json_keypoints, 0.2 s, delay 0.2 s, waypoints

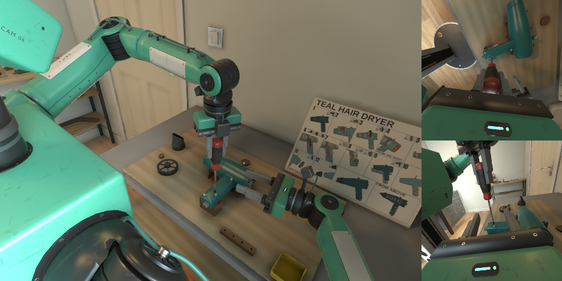R 471 -175 176, -17 99 0, 99 17 -1, 56. L 448 -87 249, -1 0 -100, 85 -52 -1, 29. Base. Camera 39 -394 651, 64 51 -58, 63 -77 2
{"right": {"points": [491.5, -293.7, 175.8, 433.3, -182.0, 176.4, 508.4, -168.9, 175.7]}, "left": {"points": [449.0, -86.8, 368.8, 468.7, -99.9, 248.6, 427.2, -74.4, 248.9]}, "base": [0.0, 0.0, 0.000]}

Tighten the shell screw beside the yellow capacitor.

{"right": {"points": [491.8, -294.3, 176.6, 433.5, -182.7, 176.5, 508.7, -169.5, 176.0]}, "left": {"points": [446.4, -87.6, 369.2, 455.3, -84.9, 249.2, 436.5, -92.0, 249.3]}, "base": [-0.1, 0.2, 0.000]}
